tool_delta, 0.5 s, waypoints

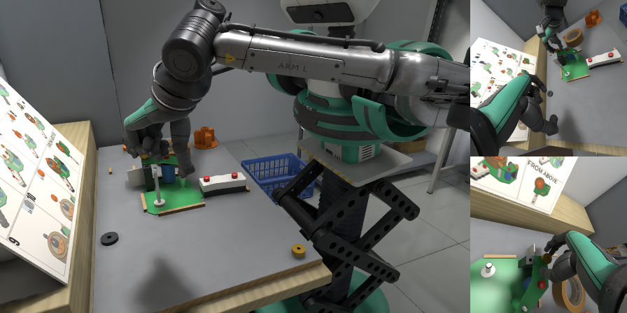R -230 327 706, 0 100 0, -99 0 13, 35, tips 15 22 124, 23 72 125, 6 72 125, -10 39 64, -22 40 58. L -105 228 435, -1 100 1, 67 1 -74, 37, tips 15 -11 113, 15 -83 114, 7 -44 74, -10 -40 66, -21 -39 60. Base. Camera 440, 0 43 90, 100 1 0

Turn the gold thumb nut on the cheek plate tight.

R497500499500502387499t500501500i500501500r500501502l500500501 L500500500500500500499t499500500i500500500m500500500r500500500l501500500 B500500500
